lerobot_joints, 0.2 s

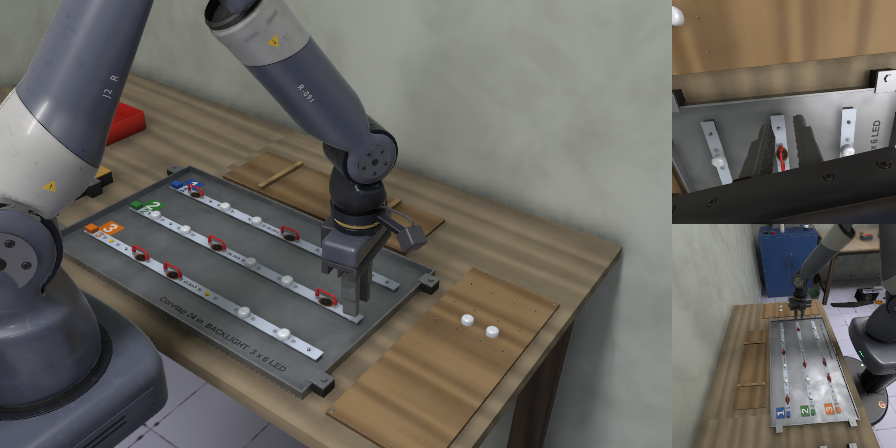R joints 28 41 103 0 36 -129, 408 -184 45, 1 0 -100, -98 -18 -1, 24. Torso joints 533. Base. Camera -195 -599 640, 67 50 -55, 60 -80 1
{"j1.pos": 28.0, "j2.pos": 40.9, "j3.pos": 102.6, "j4.pos": 0.3, "j5.pos": 36.1, "j6.pos": -128.7, "grip.pos": 21, "t1.pos": 532.5, "forward.pos": 0.0, "left.pos": 0.0, "turn_left.pos": 0.0}

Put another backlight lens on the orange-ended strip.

{"j1.pos": 31.5, "j2.pos": 45.0, "j3.pos": 93.4, "j4.pos": 0.1, "j5.pos": 40.9, "j6.pos": -135.7, "grip.pos": 21, "t1.pos": 532.5, "forward.pos": 0.0, "left.pos": 0.0, "turn_left.pos": 0.0}
